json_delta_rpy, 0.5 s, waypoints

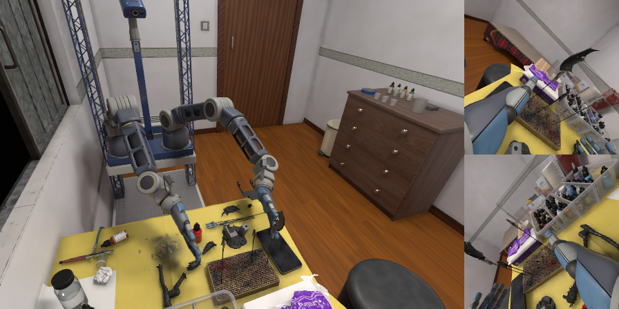R 948 123 853, 34 94 -9, 81 -34 -47, 24, tips 47 87 62, 22 118 84, 4 129 86, -15 122 82. L 950 261 849, 43 -90 -8, -83 -43 34, 23, tips 46 -87 62, 22 -117 86, 3 -129 86, -15 -121 82. Camera 1423 0 1393, -79 31 -52, 33 94 4

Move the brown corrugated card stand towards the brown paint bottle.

{"right": {"position": {"x": 16.2, "y": 3.8, "z": -15.9}, "rotation": {"roll": 0.0, "pitch": 3.5, "yaw": 0.0}, "grip": 0.30, "thumb": {"thumb_x": -0.4, "thumb_y": -0.4, "thumb_z": 0.0}, "index": {"index_x": 0.1, "index_y": 2.0, "index_z": -2.9}, "middle": {"middle_x": 0.3, "middle_y": -0.4, "middle_z": 0.3}, "ring": {"ring_x": -0.1, "ring_y": -0.8, "ring_z": 0.4}}, "left": {"position": {"x": 14.7, "y": -2.8, "z": -18.2}, "grip": 0.29, "index": {"index_x": 0.9, "index_y": -3.3, "index_z": -4.4}, "middle": {"middle_x": 0.3, "middle_y": 0.2, "middle_z": 0.4}, "ring": {"ring_x": 0.1, "ring_y": 0.0, "ring_z": -0.1}}}
